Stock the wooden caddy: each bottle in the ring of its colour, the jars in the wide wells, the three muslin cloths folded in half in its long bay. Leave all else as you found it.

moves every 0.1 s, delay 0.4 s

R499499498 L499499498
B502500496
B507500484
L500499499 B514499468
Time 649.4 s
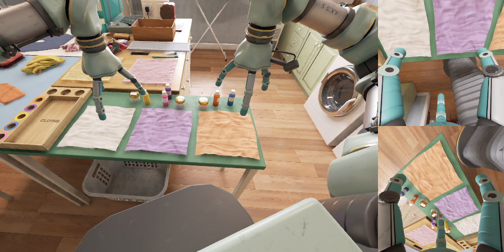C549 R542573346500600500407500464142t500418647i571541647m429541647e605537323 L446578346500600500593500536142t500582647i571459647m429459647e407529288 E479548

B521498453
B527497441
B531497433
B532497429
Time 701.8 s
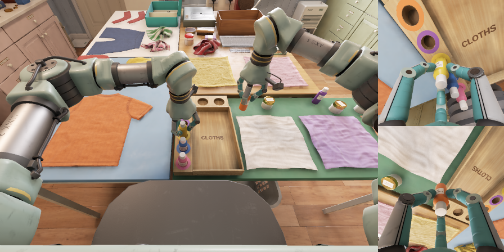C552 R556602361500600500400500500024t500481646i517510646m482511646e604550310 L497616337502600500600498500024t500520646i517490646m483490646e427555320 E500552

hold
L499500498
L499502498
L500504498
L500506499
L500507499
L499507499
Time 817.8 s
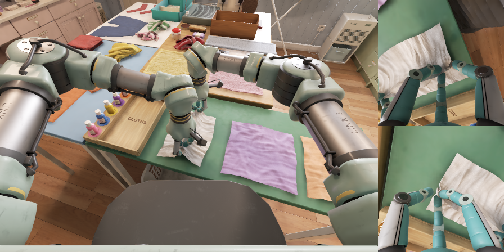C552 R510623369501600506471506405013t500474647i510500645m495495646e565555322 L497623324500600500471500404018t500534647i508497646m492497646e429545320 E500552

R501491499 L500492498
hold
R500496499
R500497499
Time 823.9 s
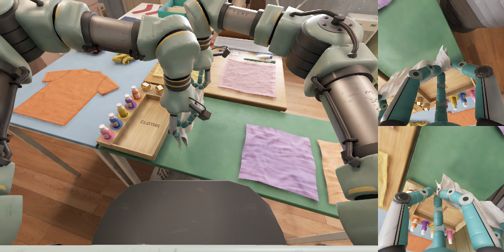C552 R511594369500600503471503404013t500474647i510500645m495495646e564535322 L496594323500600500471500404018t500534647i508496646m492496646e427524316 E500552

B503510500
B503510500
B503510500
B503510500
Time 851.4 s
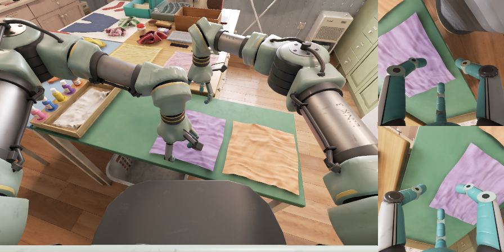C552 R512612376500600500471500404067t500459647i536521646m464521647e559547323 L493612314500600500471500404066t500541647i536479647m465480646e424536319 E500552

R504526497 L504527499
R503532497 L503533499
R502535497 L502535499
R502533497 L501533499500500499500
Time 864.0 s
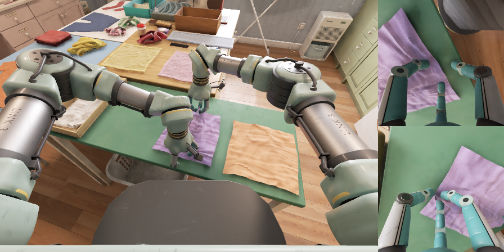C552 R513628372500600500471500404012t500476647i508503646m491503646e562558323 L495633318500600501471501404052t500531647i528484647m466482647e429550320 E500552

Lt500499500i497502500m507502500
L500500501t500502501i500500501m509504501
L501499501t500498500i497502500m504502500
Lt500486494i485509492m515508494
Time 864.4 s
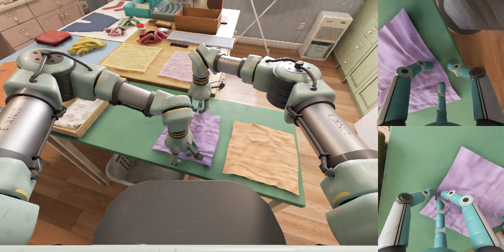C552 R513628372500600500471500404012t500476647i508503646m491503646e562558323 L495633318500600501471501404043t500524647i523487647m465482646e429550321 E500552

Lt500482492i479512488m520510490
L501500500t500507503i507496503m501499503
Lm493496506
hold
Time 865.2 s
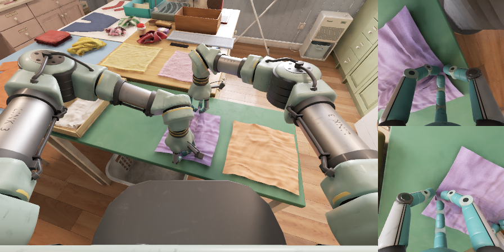C552 R513629372500600500471500404012t500476647i508503646m491503646e562558322 L495633319501600500471500404016t500517645i513492644m486492644e429551320 E500552

Lt500503500i503498501
Lt500503500m492497503
Lm492498503
Lt500499500i495503500m503503501
Lt500499500i493504501m506505501
L499501499i493504501m507505501
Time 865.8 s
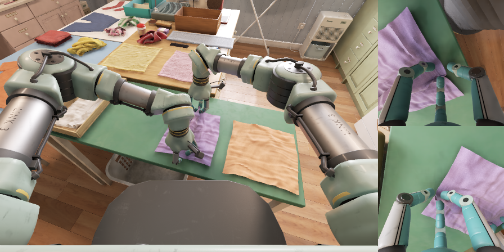C552 R513628372500600500471500404012t500476647i508503646m491503646e562558323 L496633319501600500471501404029t500523647i520489646m482488646e429550321 E500552

Li491505499m508506499
Li489506497m510507498
Li490506497m509506497
hold
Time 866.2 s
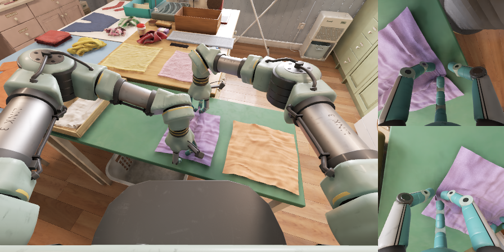C552 R513628372500600500471500404012t500476647i508503646m491503646e562558323 L496633320501600501471501404027t500524647i518490647m484489647e429550321 E500552

hold
hold
hold
R501498498 L500500498t500499500i514491501m485492501
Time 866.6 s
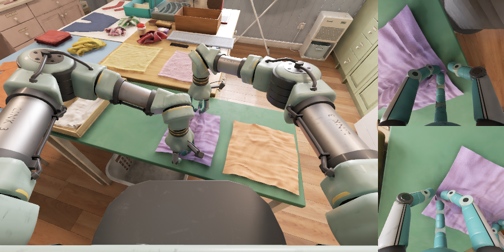C552 R513629372500600500471500404012t500476647i508503646m491503646e562558322 L495633320501600501471501404012t500524647i507496645m492495646e429550320 E500552

R500496498 L500498498t500508500i521486501m474486501
R500495498 L500496498t500516500i526484501m464480499
R500493498 L500493498t500516500i522487500m467482498
R500492498 L500492499t500509500i513493500m476487497
R500491498 L499491498t500502500i505497500m499499501
R500491497 L499491498i500500501m509505502
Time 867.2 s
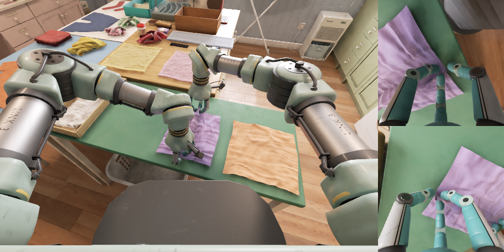C552 R513628372500600500471500404012t500476647i508503646m491503646e563557323 L495633320501600500471500404024t500525647i515492646m485491645e429550321 E500552

R500492497 L499491497m512507503
R500493497 L499492497i499501500
R500493498 L499492497
R500494498 L499494498m502501500
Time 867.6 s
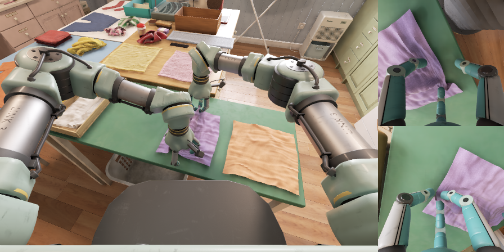C552 R513626372500600500471500404012t500476647i508503646m491503646e563556323 L495631319501600500471500404073t500540647i535480646m454474644e429549320 E500552

L499495498
R500497498
hold
hold
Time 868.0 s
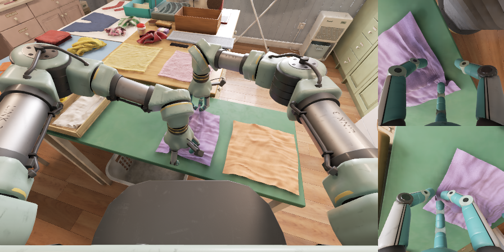C552 R513624372500600500471500404012t500476647i508503646m491503646e563555323 L495629319501600500471500404063t500540647i534481647m465480647e428547320 E500552

L497498500
L493498501
L486498502
L481498503
L479499503
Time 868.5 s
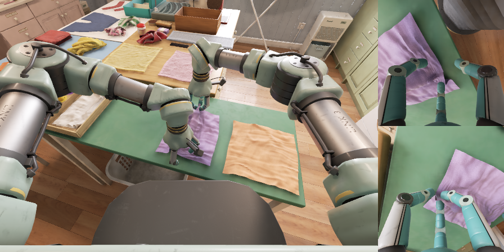C552 R513624372500600500471500404012t500476647i508503646m491503646e564554323 L495628318501600500471500404062t500540647i534481647m466481647e428547320 E500552

L481502503e483503495
L487507501e488509496
L492511500
L497513500
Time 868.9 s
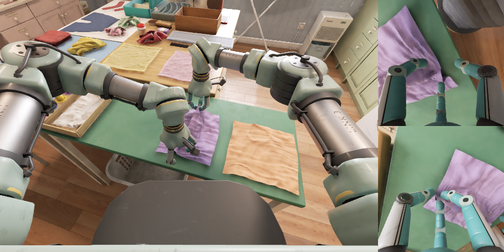C552 R513624372500600500471500404012t500476647i508503646m491503646e563554323 L491628319501600500471500404062t500540647i534481647m466481647e425546319 E500552

L499509500
L500506500
L500505499
hold
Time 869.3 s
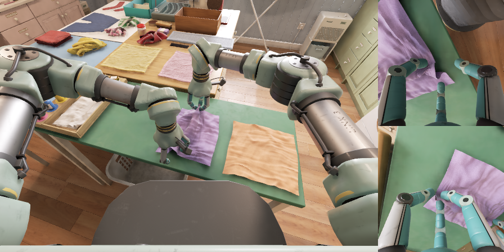C552 R513624372500600500471500404012t500476647i508503646m491503646e564554323 L487629320501600500471500404062t500540647i534481647m466481647e420547318 E500552

hold
hold
L499500498t500504500i504497500m496498500
L498500498t500512500i513492500m488492500
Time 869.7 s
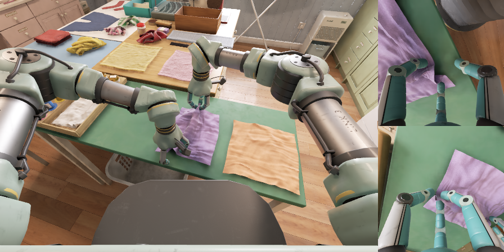C552 R513623372500600500471500404012t500476647i508503646m491503646e564554323 L486632321501600500471500404062t500540647i534481647m466481647e420549318 E500552

L497500498t500520500i523486499m478487499
L496499498i523486498m476486498
L496500498i519489498m478488498
L496499498i506497499m486492498
L496499498i496502501m501501501
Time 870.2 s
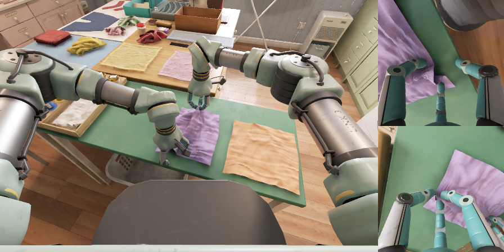C552 R513623372500600500471500404012t500476647i508503646m491503646e564554323 L486632320501600500471500404069t500544647i537479647m464479646e420549318 E500552

L496499498i493504501m508505501
L496499498m509506502
L496499498m506504501
L496499498m505503501
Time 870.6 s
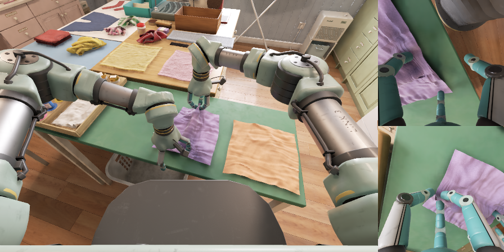C552 R513623372500600500471500404012t500476647i508503646m491503646e564554323 L485632320501600500471500404117t500560647i559465645m439465645e419549317 E500552

L496499498
L496499497m504503501
L496499497i499501500m503504500
L496499497
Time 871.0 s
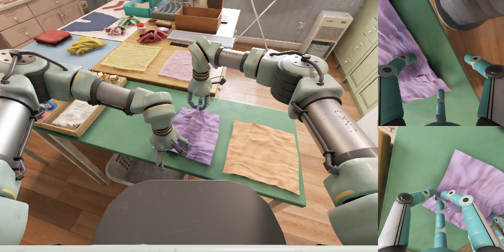C552 R513623372500600500471500404012t500476647i508503646m491503646e564554323 L483632320501600500471500404107t500560647i553469646m445468646e417549317 E500552

Lm501504500
hold
L499499499m499502501
hold
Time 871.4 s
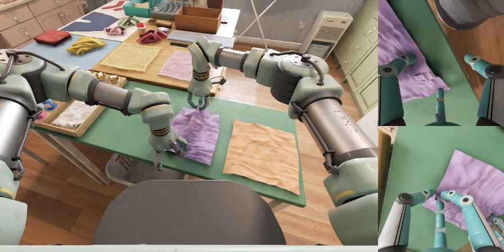C552 R513623372500600500471500404012t500476647i508503646m491503646e564554323 L482632319501600500471501404104t500560647i553469646m449469647e416548316 E500552

Lm498502500
L500500499
Lm497501500
hold
Lt500499500i498501500m499502500
L500498499t500490500i491505501m508505500
L500494499t500488500i489507501m510506500
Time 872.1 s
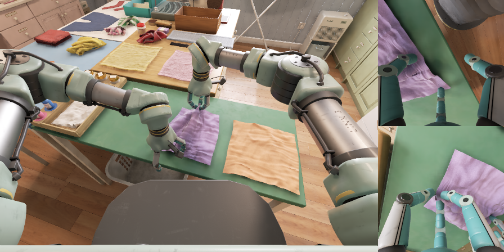C552 R513623372500600500471500404012t500476647i508503646m491503646e564554323 L481632319501600500471501404103t500560647i552470646m450471647e415548316 E500552

L501490499t500489500i490506500m510506500
L504486498i496502500m504502500
L508486498t500496500i497502500m503501500
L514489497t500498499i488507498m512506498
L519493497t500500499i499500500m501500500
L522496497t500499500i501499500m499499500
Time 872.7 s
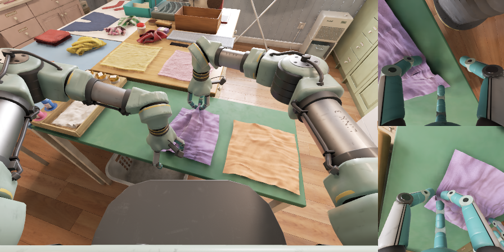C552 R513623372500600500471500404012t500476647i508503646m491503646e564554323 L481631319501600500471500404082t500549647i543476647m458476647e415548316 E500552

L523498497t500500501
L521500497i502499500m498499500
L517504497
L511508498
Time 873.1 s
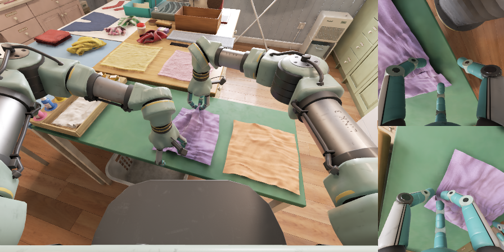C552 R513623372500600500471500404012t500476647i508503646m491503646e564554323 L485628319501600500471500404068t500546646i535480646m465480646e418546317 E500552

L506510498
L502509499
L501507499
L500505499
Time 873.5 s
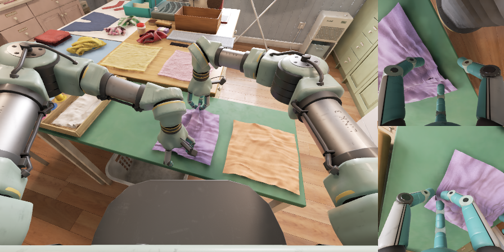C552 R513623372500600500471500404012t500476647i508503646m491503646e564554323 L491628318500600500471500404075t500546647i539477647m461477646e424546319 E500552

L500504499
hold
L500501499
hold
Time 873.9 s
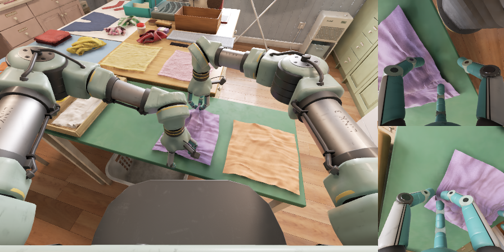C552 R513623372500600500471500404012t500476647i508503646m491503646e564554323 L492631318501600500471500404075t500546647i539477647m461477646e426549320 E500552

hold
L501500499t500494499i496502500m504502500
L503500499t500487499i490506500m510506500
L504500500i490506500
L505500499t500488500i490506500m510506500
L504501499t500489500i489506500m511506500
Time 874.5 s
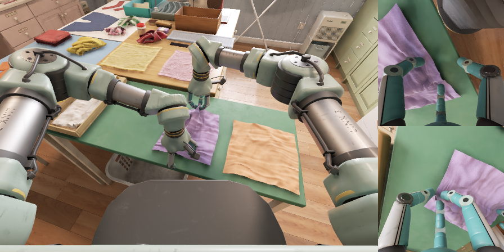C552 R513623372500600500471500404012t500476647i508503646m491503646e564554323 L493632318501600500471501404075t500546647i539477646m461477646e426549320 E500552

L504501499t500496500i489506500m511505500
L504501499t500495500m511505500
L504501499i499500499m506502499
L503501499t500499500i497501499
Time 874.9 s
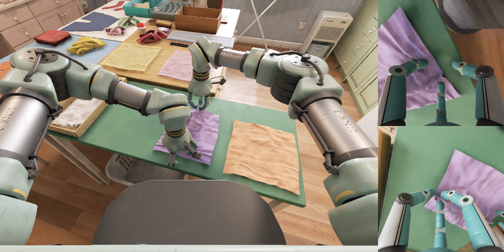C552 R513623372500600500471500404012t500476647i508503646m491503646e564554323 L493632319501600501471501404055t500533646i532482647m467482647e427549320 E500552

L503501499t500496498i491505497m508504497
L504501499t500499500i497502500m504501500
L505500499i496502500
L504500500t500495499i494504498m505503498
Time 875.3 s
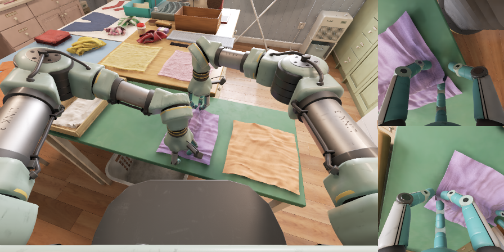C552 R513623372500600500471500404012t500476647i508503646m491503646e563554323 L495632319501600501471501404039t500525646i526485647m476487647e428550320 E500552

L505500500t500501501i499501501m500499501
hold
L504499499t500503501i502499502
Lt500502500i503498501m499497501
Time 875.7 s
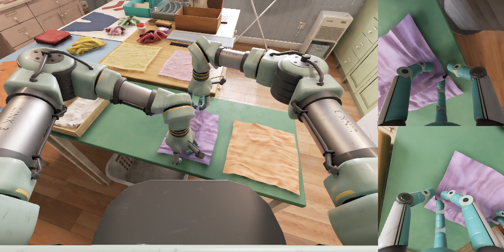C552 R513623372500600500471500404012t500476647i508503646m491503646e564554323 L496632319501600500471500404032t500523646i521487646m479489646e430550321 E500552

Lt500502500m499496501
Lt500501500i504498501m500496501
L501500500m501495501
Lt500499500
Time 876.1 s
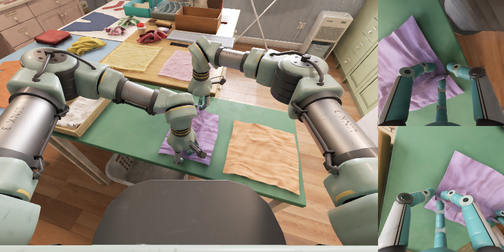C552 R513623372500600500471500404012t500476647i508503646m491503646e564554323 L497632319500600500471500404029t500523646i518489646m479490646e431550321 E500552

Li503499501
Li503499502m501498501
Lm508503501
hold
Li503498501
Lm510503499
Lm511503499
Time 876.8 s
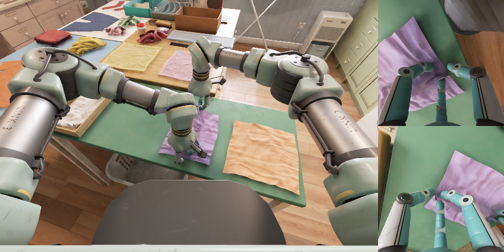C552 R513623372500600500471500404012t500476647i508503646m491503646e564554323 L498632319500600500471500404031t500524646i520488646m479489646e432550321 E500552

hold
Lm510503498
hold
hold
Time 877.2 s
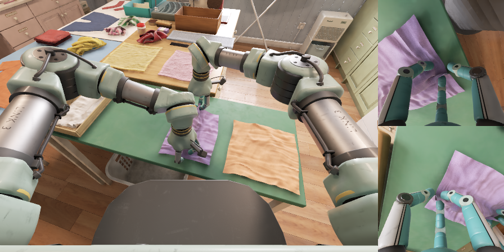C552 R513623372500600500471500404012t500476647i508503646m491503646e564554323 L497632320500600501471501404031t500524646i523487648m481492648e432549321 E500552

Li490505499m510503497
Li491505500m514505495
Li491505500
Li490506498
Li490507497
Li490507497
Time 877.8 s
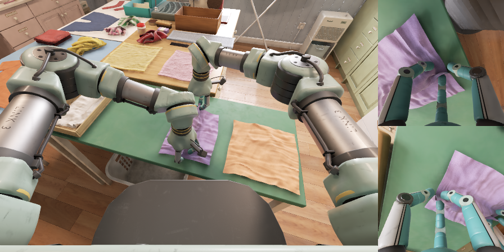C552 R513623372500600500471500404012t500476647i508503646m491503646e564554323 L497631320500600501471501404027t500524646i519489648m483493649e432549321 E500552

hold
hold
hold
R500497499 L498499498
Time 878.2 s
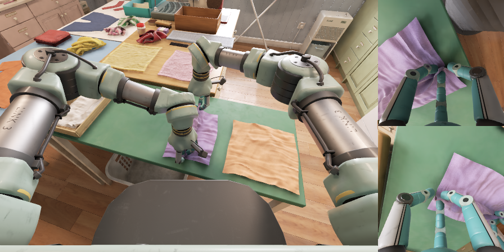C552 R513623372500600500471500404012t500476647i508503646m491503646e563554323 L498632320501600501471501404013t500524646i511492647m494498645e431550321 E500552

R500496499 L498495498
R500493499 L498489498
R500491499 L499483498
R500490499 L499480498
R500489498 L499479498
R500490498 L499478499
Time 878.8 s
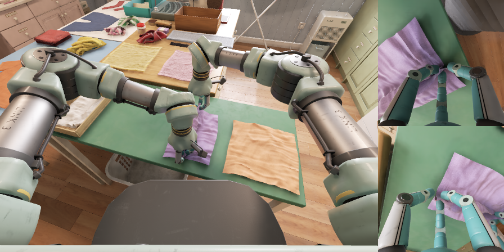C552 R513622372500600500471500404012t500476647i508503646m491503646e564554323 L498631319501600500471500404011t500524646i509494647m493499645e431550321 E500552

R500489499 L499478499
R500489499 L499478498
R500489499 L499479498
R500490499 L499480498
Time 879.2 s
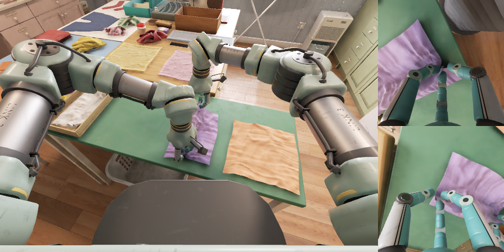C552 R513620372500600500471500404012t500476647i508503646m491503646e564552323 L497626319501600500471500404011t500524646i509495647m493499645e431546321 E500552

R501491499 L499482498
R501493499 L499485498
L500489498
R500496498 L500493499
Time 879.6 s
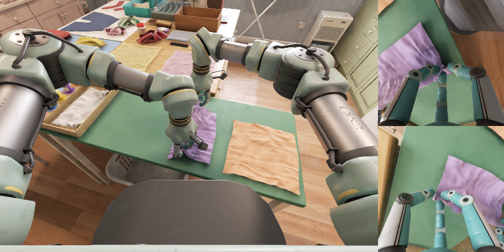C552 R513617372500600500471500404012t500476647i508503646m491503646e564550323 L497619319501600500471500404011t500524646i509495647m493499645e430541320 E500552

hold
hold
hold
hold
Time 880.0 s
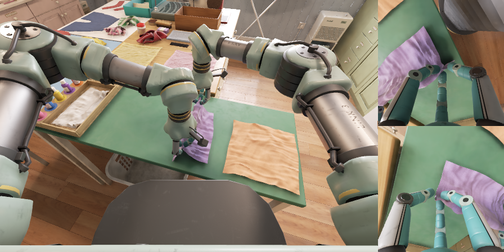C552 R513615372500600500471500404012t500476647i508503646m491503646e564549323 L497615319501600500471500404011t500524646i509495647m493499645e429538320 E500552

R500495499 L500495498
R500490498 L500490498
R500482497 L500482497e498493499
R500475496 L499476496e497489498
R500471496 L499472495e497485497
R500470496 L499470495e497482496
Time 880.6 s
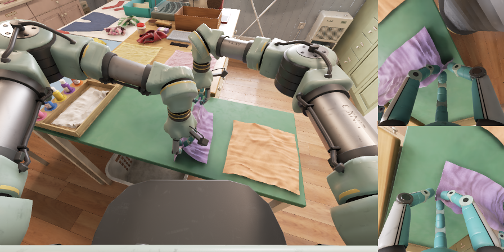C552 R513614372500600500471500404012t500476647i508503646m491503646e564548323 L497614319501600500471500404011t500524646i509495647m493499645e429537320 E500552

R499469496 L499469495e497482496
R499469495 L499469496
R499471496 L499471496
R500475496 L499475496
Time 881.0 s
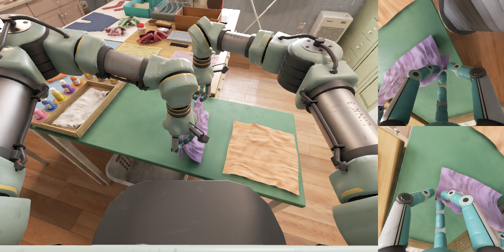C552 R513609371500600500471500404012t500476647i508503646m491503646e565545323 L497609318501600500471500404011t500524646i509495647m493499645e428534319 E500552

R500479497 L499480496
R500485497 L499485497
R500490498
L500494499
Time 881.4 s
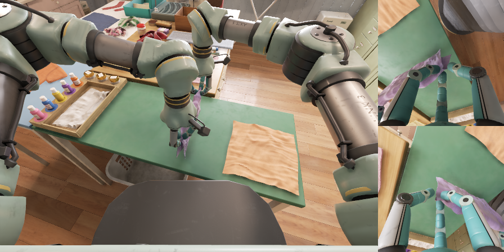C552 R513600370500600500471500404012t500476647i508503646m491503646e565539322 L496600317501600500471500404011t500524646i509495647m493499645e427528318 E500552

hold
hold
hold
hold
